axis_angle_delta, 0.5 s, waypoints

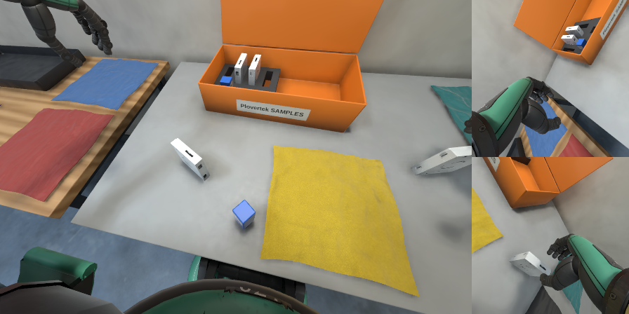R 448 -384 111, 7 -25 -97, 95 30 -1, 45, tips 15 17 124, 21 77 126, 4 77 125, -12 78 121, -27 79 110. L 471 390 209, 10 23 -97, -91 42 0, 45, tips 14 -16 124, 21 -77 125, 4 -77 125, -12 -77 122, -28 -79 109. Base. Head 12 44. Camera 190 17 360, 49 15 -86, 20 -98 -6

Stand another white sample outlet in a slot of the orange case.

right position: -0.5 -0.4 -4.2; rotation: -0.02 0.02 1.00 1.2; gripper: 4.5; thumb: 0.0 0.0 0.0; index: 0.0 -0.1 0.0; middle: 0.0 0.0 0.0; ring: 0.0 0.0 0.0; little: 0.0 0.0 0.0
left position: 0.0 0.0 0.0; gripper: 4.6; thumb: 0.0 0.0 0.0; index: 0.0 0.0 0.0; middle: 0.0 0.1 0.0; ring: 0.0 0.1 0.0; little: 0.0 0.0 0.0
base: 0.0 0.0 0.0
